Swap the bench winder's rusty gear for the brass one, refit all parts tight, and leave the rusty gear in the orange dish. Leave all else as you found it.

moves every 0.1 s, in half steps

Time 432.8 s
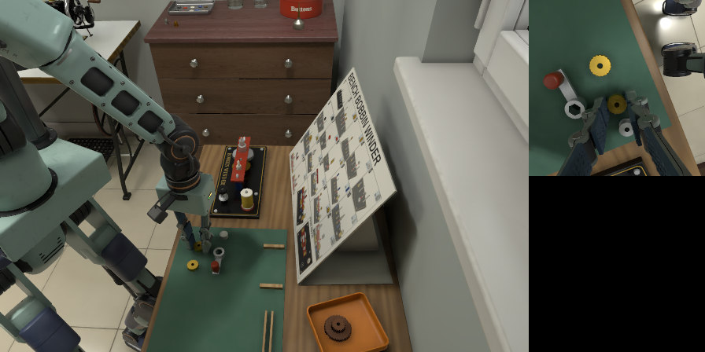C542 R457673388500600500403500525024e413532363

hold
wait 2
R500492500
R500480500500494500500
R503466504500460500500
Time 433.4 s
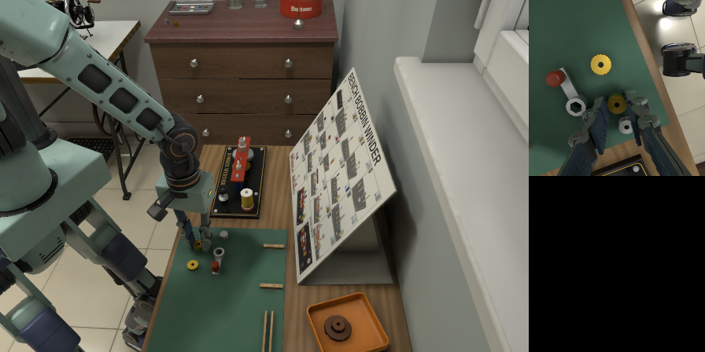C542 R457671388500600500403500523024e411531363

R505454512500424500500
R513442527500410500500e472496476
R522440545500408500500e487504477
R529454562500406500500
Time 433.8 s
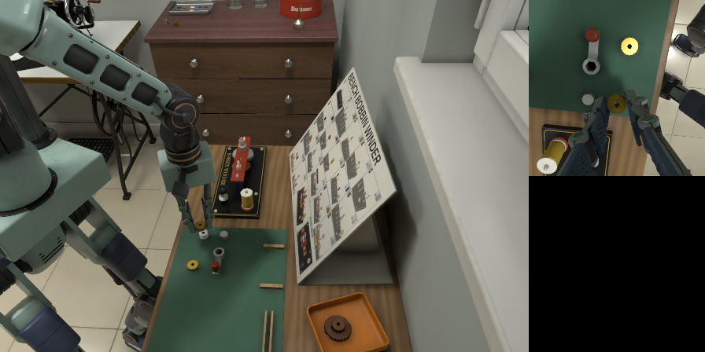C542 R460659394500600499408500462024e406530359

R531470575502406501500
R535484581502408501500
R537492582500408500500
R537496585501406498500
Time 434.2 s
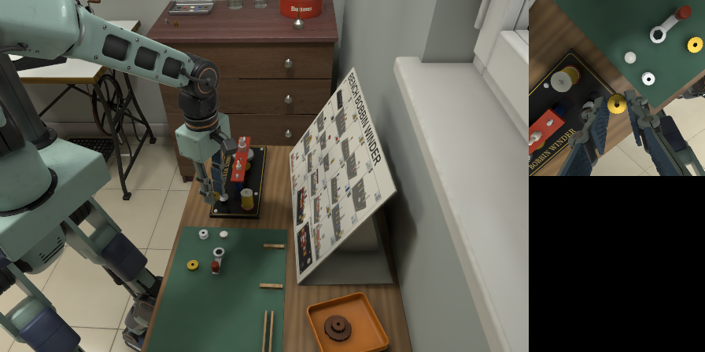C542 R467654411500600499455500411024e417537357

R537498582501406498500
R536500579501408498500
R534504578502414501500
R527512561502446501500e553544523
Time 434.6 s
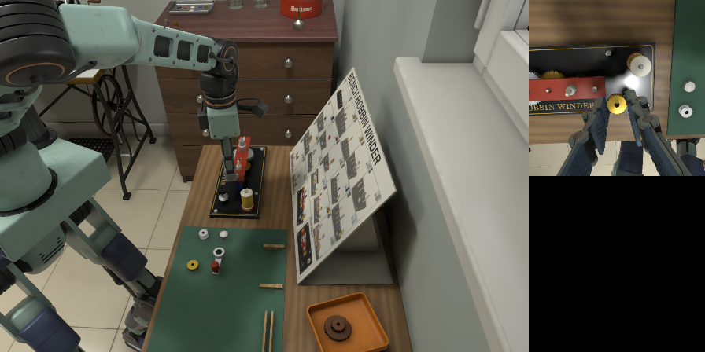C542 R475654428500600500522500403024e432548361

R517520540e535530520
R508516520501498498500
hold
hold
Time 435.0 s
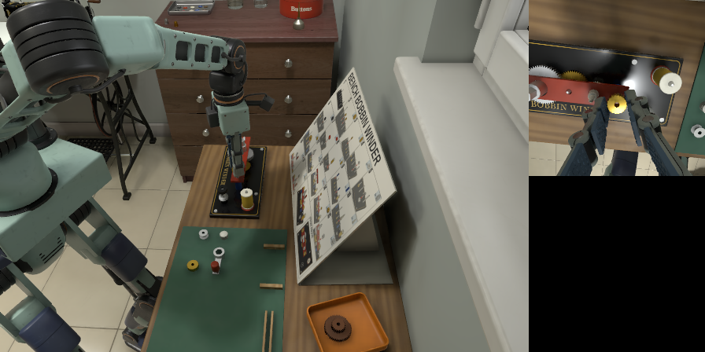C542 R477657434500600500531500405024e437552364

hold
R500506500
R498512499
R498516499
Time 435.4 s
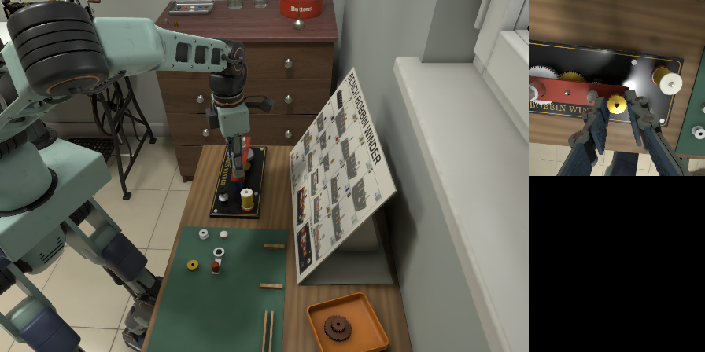C542 R477659434500600500530500405024e437552364

R500514500
hold
hold
R500502500501520498500
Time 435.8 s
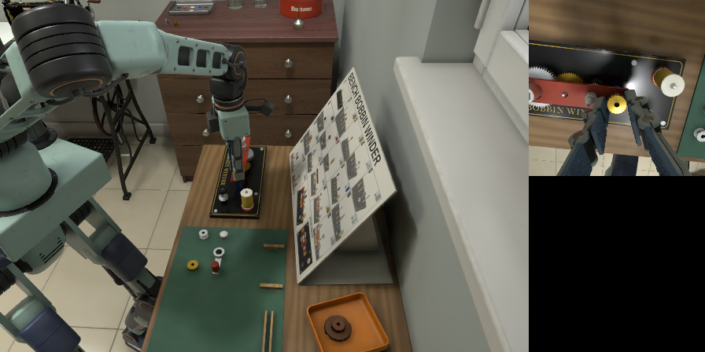C542 R477660434500600500530500405024e437553365

R500502500501544498500
R500502500500572500500
R500502500500596500500e492474525
R500502500500608500500
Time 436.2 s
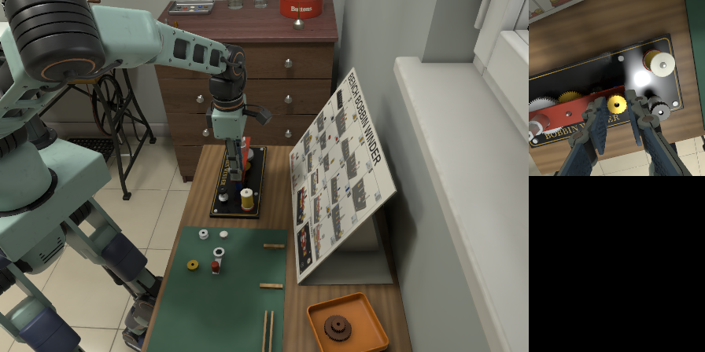C542 R477660434501600500480500402024e436548368

R500502500500610500500
R500502500500610500500
R500502500500608500500
R500502500500608500500
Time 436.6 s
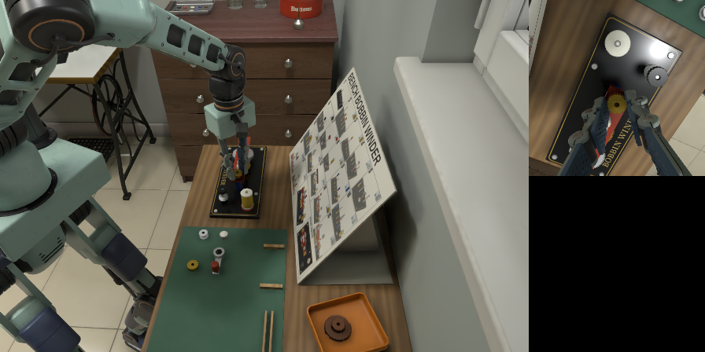C542 R477660434500600500420500440024e432541376

R500502500500612500500e487478534
R500502500500612500500
R500502500500610500500
R500502500500608500500
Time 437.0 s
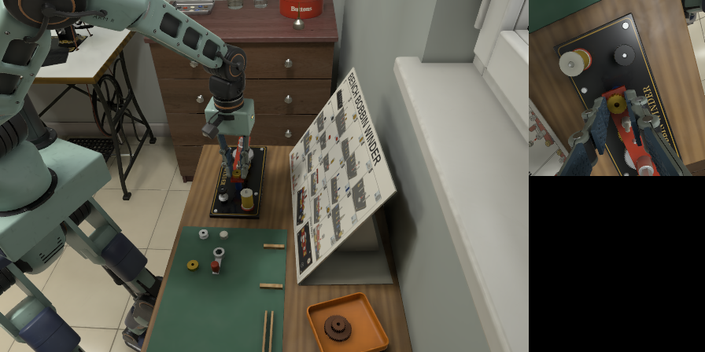C542 R477661434500600500404500529024e429536384

R500502500500610500500
R500502500500610500500
R500502500500610500500
R500502500500608500500
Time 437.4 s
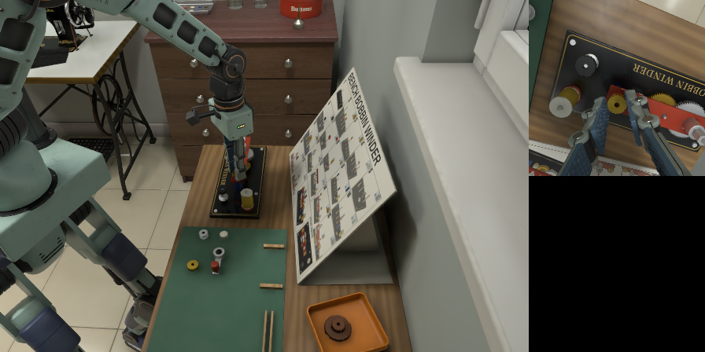C542 R477661434500600500457500590024e426532392

R500502500500610500500e492492529
R500502500500610500500
R500502500500610500500
R500502500500610500500
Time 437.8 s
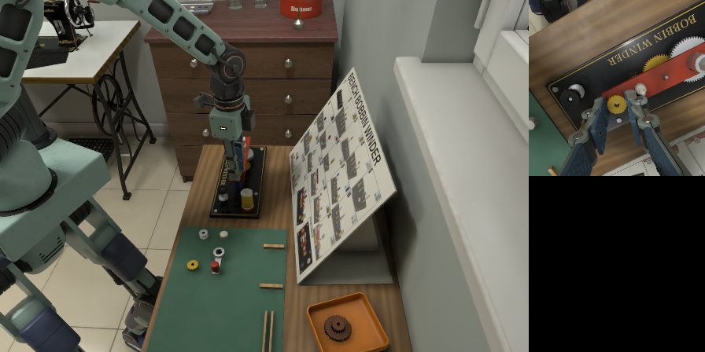C542 R477661434500600500538500592024e423530399

R500502500500608500500
R500502500500608500500
R500502500500610500500
R500502500500610500500
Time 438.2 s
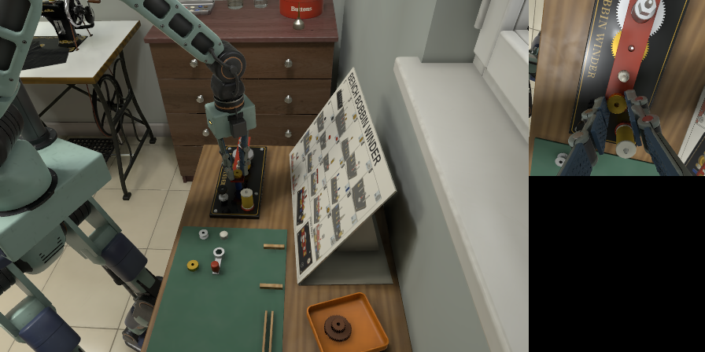C542 R477661434500600500594500534024e421529406

R500502500500606500500
R500502500500582500500
R500502500500554500510
R500502500500528500505
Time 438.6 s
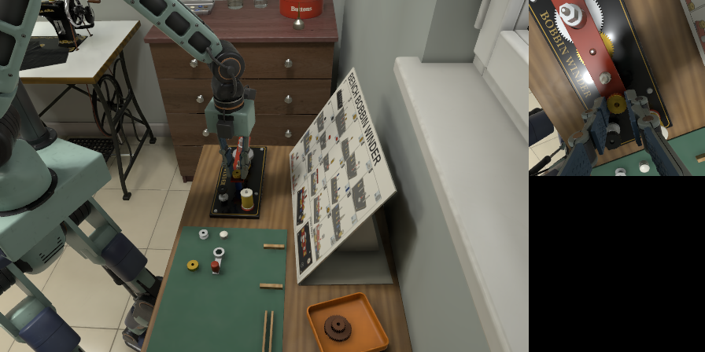C542 R477661434500600501596500473026e419529411

hold
hold
R500500500500500500500
Re503500495
hold
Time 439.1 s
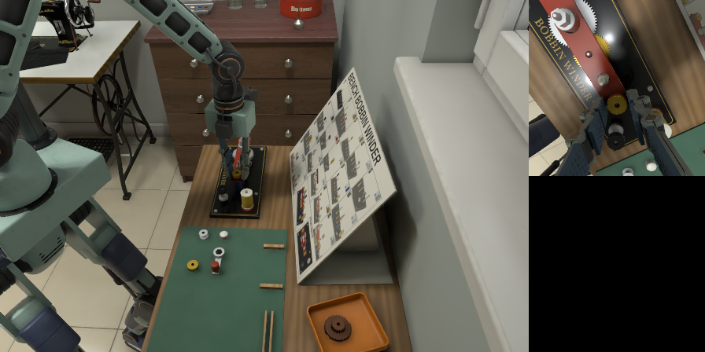C542 R477661434500600501595500469029e419529411

hold
hold
R500500500500454500500
R500500500500408500500
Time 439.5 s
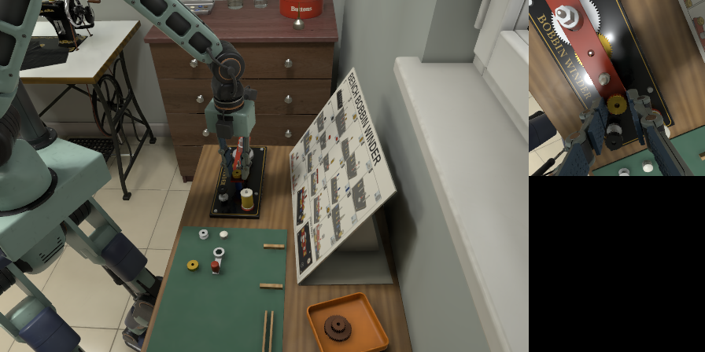C542 R477661434500600501598500482029e420529410

R500500500500392500500
R500500500500392500500
R500500500500392500500
R500500500500392500500e512506463
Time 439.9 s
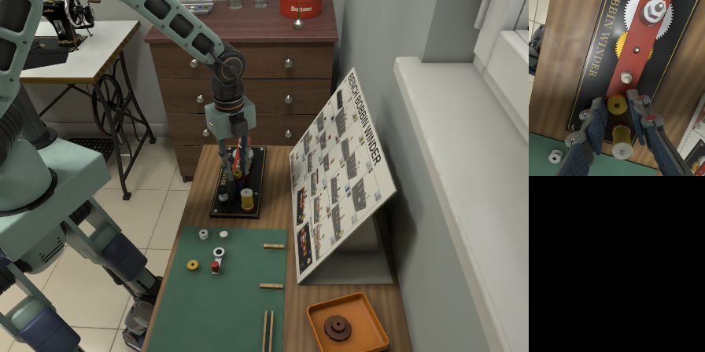C542 R477661434500600500580500559029e422529404

R500500500500392500500
R501500498500392500500
R499500502500392500500
R500500500500392500500
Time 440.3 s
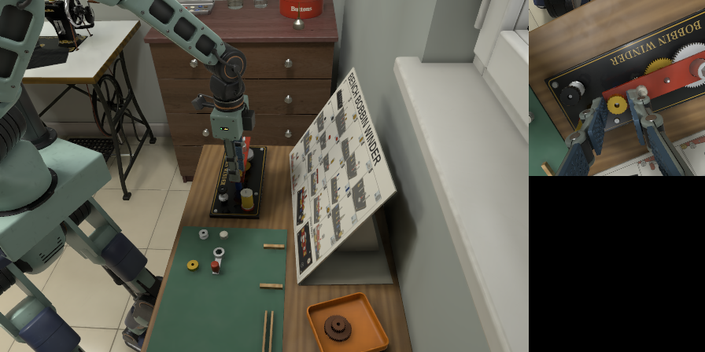C542 R477661434500600500511500599029e424531397

R500500500500392500500
R500500500500390500500
R500500500499390502500
R500500500499394502500e517520459
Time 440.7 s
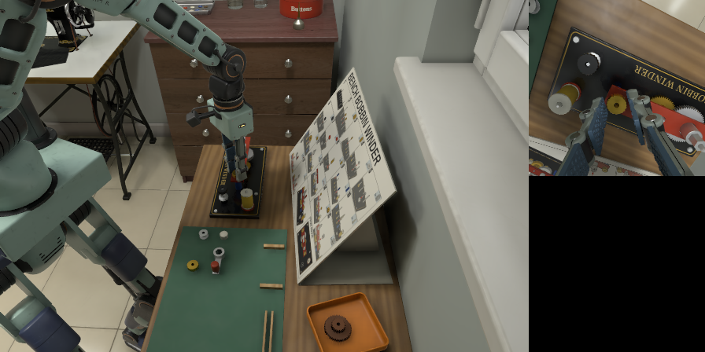C542 R477661434500600500435500576029e427533390

R500500500500392500500
R500500500500392500500
R500500500500392500500
R500500500500394500500
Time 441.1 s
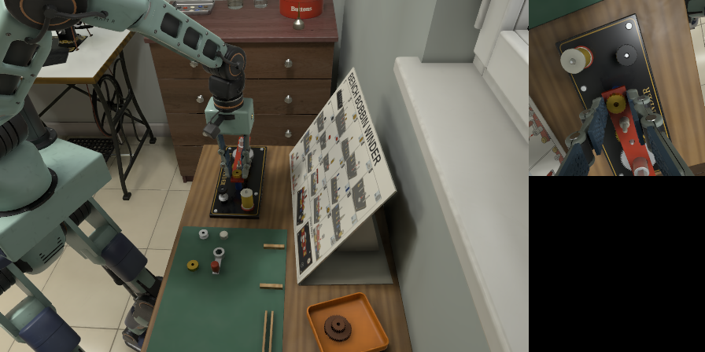C542 R477661434501600500400501504029e430538382

R500500500500392500500
R500500500500390500500e518530460
R500502500500392500500
R500502500500392500500
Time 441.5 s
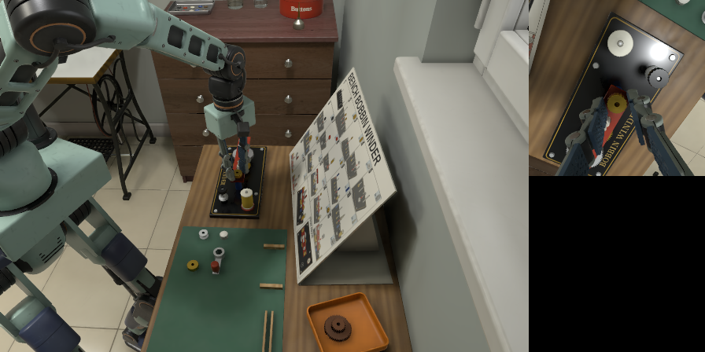C542 R477661434501600500429501430029e433543373

R499500502499392502500
R500500500500392500500
R500500500500392500500e515538467
R500500500500400500500
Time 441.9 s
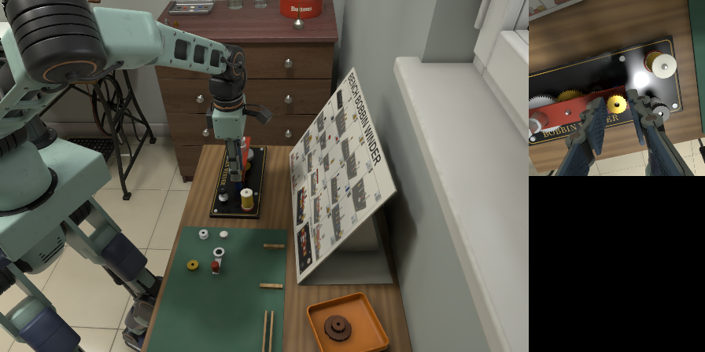C542 R477660434501600500503500400029e437551366

R500500500500438500500
R500500500500478500500
hold
R500500500500500500500
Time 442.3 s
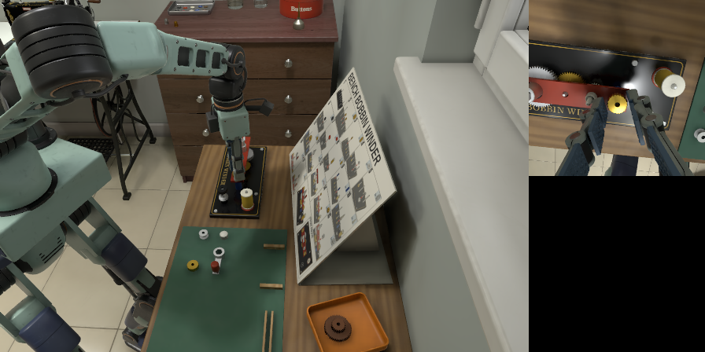C542 R477660434501600500531500405029e438553364

R500500500
hold
R500500500500504500489
R500500500500510500500
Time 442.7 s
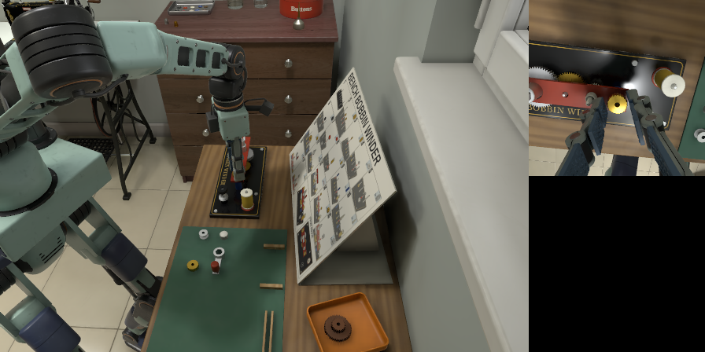C542 R477660434501600500530500405027e437553364

R500500500500530500500
R499502502500568500500
R499502502500598500500
R499502502500608500500e488470528
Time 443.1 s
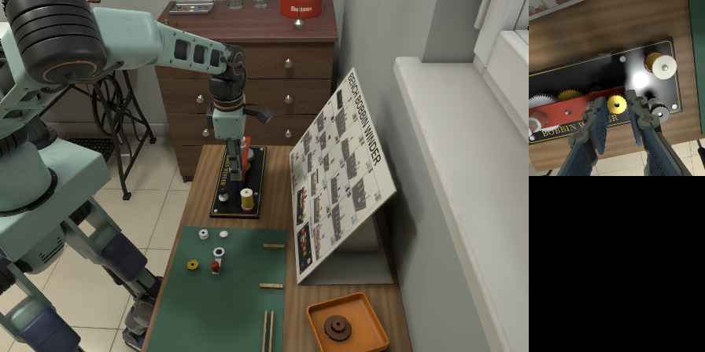C542 R477660434501600500484500401024e436549368

R499502502500610500490
R499500502500610500500
R499500502500610500500
R499502502500610500500
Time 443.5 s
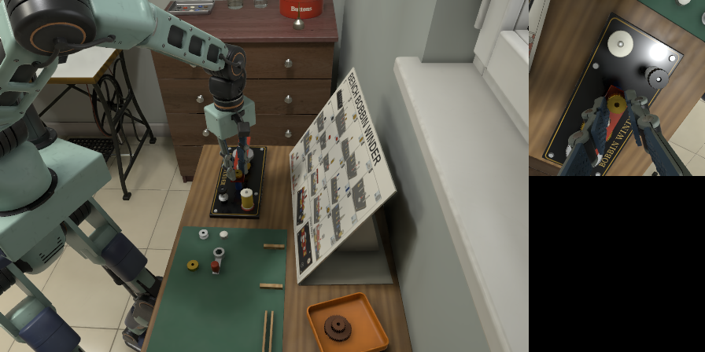C542 R477660434500600500417500445023e433542376

R499502502500610500500
R499502502500610500500e486478531
R499502502500610500500
R499502502500610500500
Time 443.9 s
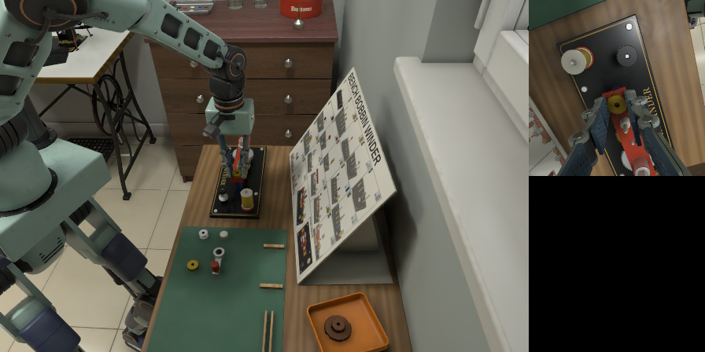C542 R477661434500600500403500525023e430537383

R499502502500610500500
R499502502500610500500
R499502502500610500500
R500502500500610500500
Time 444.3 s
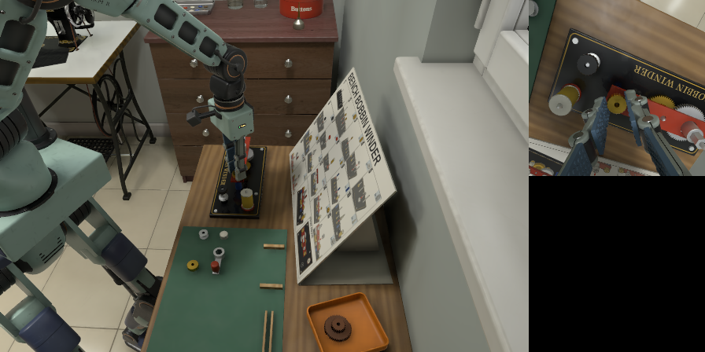C542 R477661434500600500453500588023e426533392

R500502500500610500500e489490530
R500502500500610500500
R500502500500610500500
R500502500498610499500
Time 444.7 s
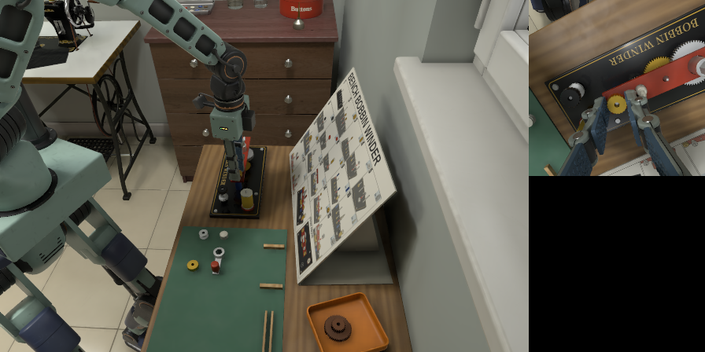C542 R477661434500600500534500594023e424531399

R500502500500610500500
R500502500500608500500
R500502500500610500500
R500500500498610499500e492496525
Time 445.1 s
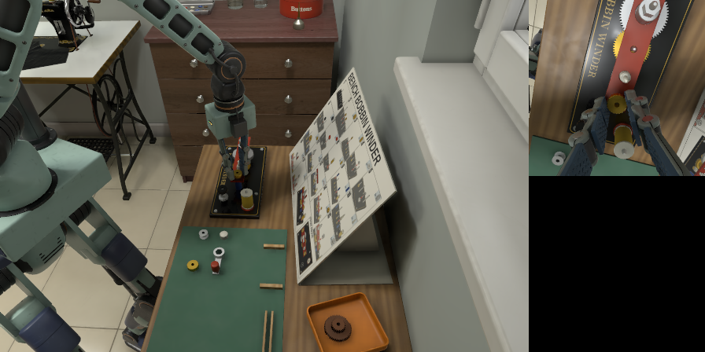C542 R477661434500600501593500537023e421529406

R500500500498602499500
R500500500500588500500
R500500500500566500510
R500500500500532500505
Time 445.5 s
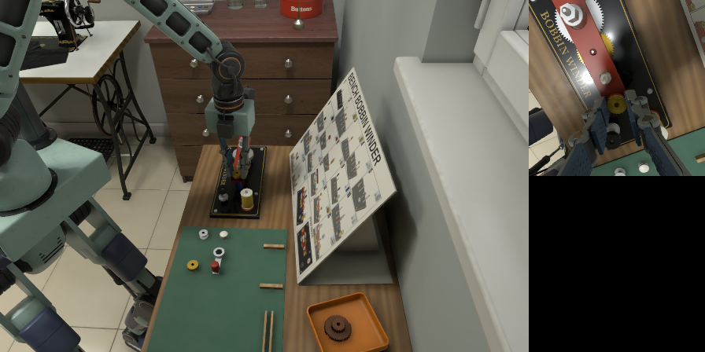C542 R477661434500600500596500472024e419529410

R500500500500508500500
hold
hold
hold
R500500500500454500500
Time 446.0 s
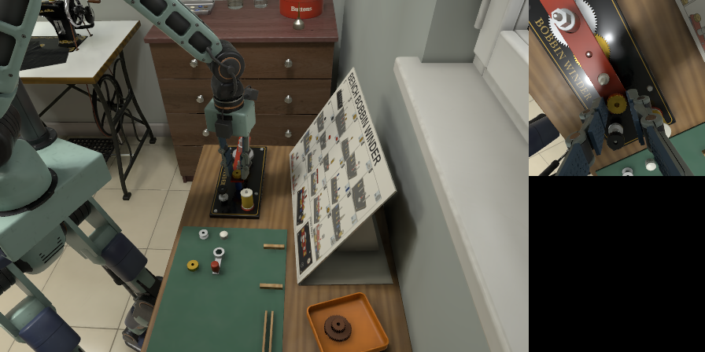C542 R477661434500600500595500469029e419529411

R500500500500408500500
R498502499500392500500
R500502500500392500500
R500500500500392500500
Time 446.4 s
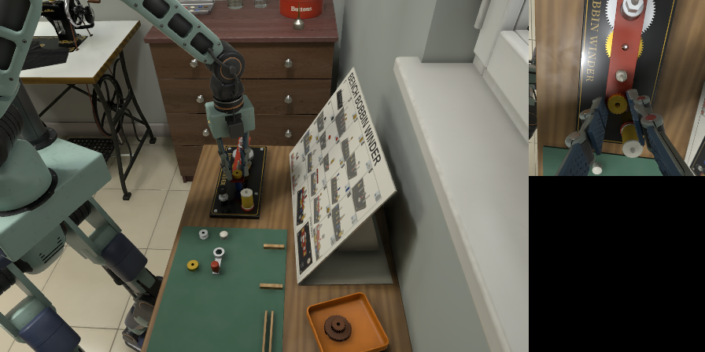C542 R477661434500600500591500542029e421529405

R500498500500392500500
R500500500500392500500
R500500500500392500500
R500500500499392502500e515512463
